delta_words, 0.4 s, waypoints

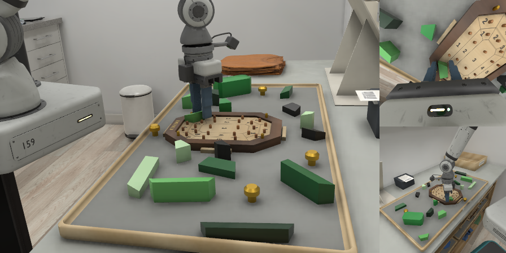R 8 294 874, 0 100 0, 52 0 -85, 31. Camera 340, -2 35 93, 100 7 0

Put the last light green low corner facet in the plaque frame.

R left 1 up 14 away 1 tipaway 0 open 5
